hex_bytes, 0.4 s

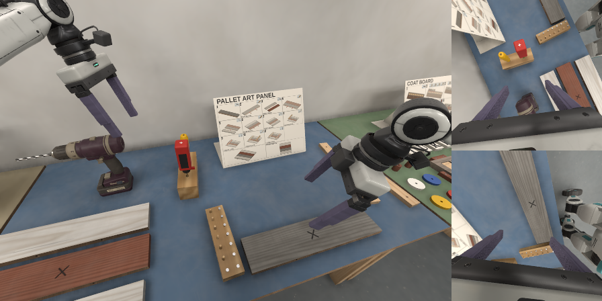R 223 389 273, -29 95 12, -23 5 -97, 128. L -291 270 449, 23 97 0, -1 1 -100, 100. Base. Head 0 40. Camera 576, 0 64 77, 100 0 0

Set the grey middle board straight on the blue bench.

92589E9AF69684F4CC00580080080080080080038E800800800800800
